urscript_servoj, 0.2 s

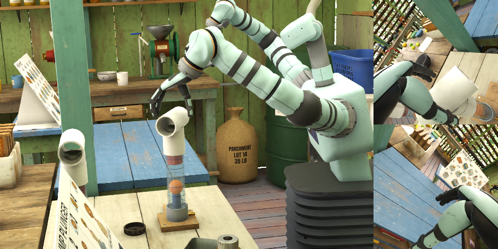R joints 145 88 -89 99 -113 108 -172, 492 -277 362, 0 0 -100, 100 0 0, 81, tips 13 -10 103, 18 89 104, 3 90 105. L joints 97 89 -45 69 131 -108 29, 563 457 304, 0 0 -100, -97 25 0, 78, tips 12 5 104, 17 -86 105, 3 -86 105. Torso joints 165. Base. Camera 481 1836 601, 3 -97 -23, -100 -3 -4
servoj([2.5275, 1.5358, -1.5465, 1.7332, -1.9760, 1.8867, -3.0079]) # right
rq_move(0) # right
set_thumb([0.013, -0.010, 0.103]) # right
set_index([0.018, 0.089, 0.104]) # right
set_middle([0.003, 0.090, 0.105]) # right
servoj([1.6922, 1.5516, -0.7804, 1.2067, 2.2916, -1.8857, 0.4988]) # left
rq_move(8) # left
set_thumb([0.012, 0.005, 0.104]) # left
set_index([0.017, -0.086, 0.105]) # left
set_middle([0.003, -0.086, 0.105]) # left
set_torso([0.165])
set_base([0.000, 0.000, 0.0000])

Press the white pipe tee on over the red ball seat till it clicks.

servoj([2.5281, 1.5368, -1.5461, 1.7353, -1.9760, 1.8875, -3.0072]) # right
servoj([1.7914, 1.5316, -0.7893, 1.1553, 2.3257, -2.0037, 0.5533]) # left
rq_move(0) # left
set_thumb([0.012, 0.009, 0.103]) # left
set_index([0.017, -0.087, 0.105]) # left
set_middle([0.004, -0.089, 0.105]) # left
set_base([0.000, 0.000, -0.0001])
